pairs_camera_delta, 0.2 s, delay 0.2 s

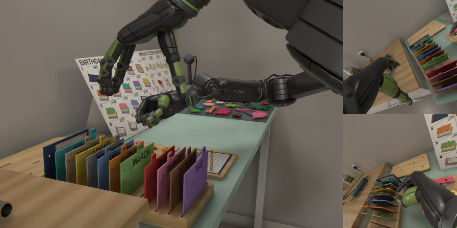R -71 15 909, -38 54 -75, -89 0 45, 1, tips 15 35 124, 16 58 125, 6 44 74, -10 40 66, -21 39 59. L -39 -40 564, -2 97 23, 96 8 -27, 96, tips 15 12 123, 21 -106 124, 4 -106 125, -13 -107 122, -28 -104 102. Base. Camera 331, 2 -97 -23

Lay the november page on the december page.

R: position x=-31 y=+37 z=-41 rotation rx=+1.6 ry=-2.5 rz=+6.6 grip=+1 thumb thumb_x=+0 thumb_y=+1 thumb_z=+0 index index_x=+0 index_y=+0 index_z=+0 middle middle_x=+0 middle_y=+0 middle_z=-1 ring ring_x=+0 ring_y=+0 ring_z=+0 little little_x=+0 little_y=+0 little_z=-1 | L: position x=+0 y=+0 z=-1 | base forward=+0 left=+0 turn_left=+0.0
